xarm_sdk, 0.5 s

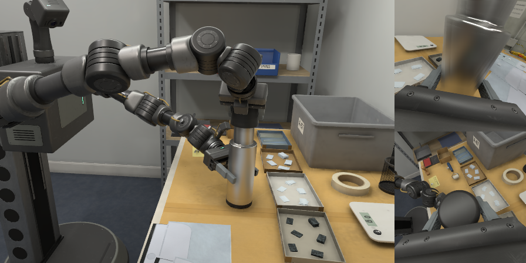R 739 -255 1022, 15 69 -71, 98 -22 0, 71. L 743 -277 848, 62 -76 -21, -77 -64 0, 74. Camera 671 -1084 1275, -7 93 -35, 100 8 2
right.set_servo_cartesian([739.3, -255.3, 1021.8, -179.8, -45.1, 77.3])
right.set_gripper_position(552)
left.set_servo_cartesian([743.5, -277.3, 847.6, 179.4, -78.1, -49.9])
left.set_gripper_position(573)

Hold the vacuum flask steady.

right.set_servo_cartesian([739.5, -255.3, 1008.3, -179.8, -45.1, 77.3])
right.set_gripper_position(443)
left.set_servo_cartesian([743.2, -277.2, 847.1, 179.4, -78.1, -49.9])
left.set_gripper_position(443)
